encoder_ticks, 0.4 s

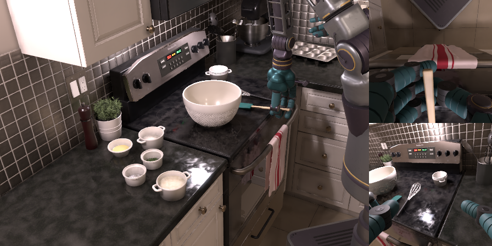R joints 18 41 3 106 69 59 -46, 719 -33 276, 24 93 -28, 94 -30 -17, 122, tips 0 -77 232, 37 165 206, 0 74 234, -37 165 206. L joints 10 33 -7 138 -73 15 11, 434 279 13, 1 -2 -100, -69 72 -2, 0, tips 0 9 230, 37 -1 231, 0 -13 236, -37 0 231. Torso joints 231. Camera -1053 1001 921, 85 -15 -50, -21 -98 -6
2253,2512,2077,3252,2827,2721,1523,122,0,-77,232,37,165,206,0,74,234,-37,165,206,2157,2419,1969,3613,1212,2216,2171,0,0,9,230,37,-1,231,0,-13,236,-37,0,231,231

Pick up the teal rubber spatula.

2253,2513,2077,3251,2827,2722,1523,122,0,-77,232,37,165,206,0,74,234,-37,165,206,2143,2424,1954,3615,1190,2208,2196,18,0,26,231,37,-29,234,0,-22,235,-37,-27,234,231
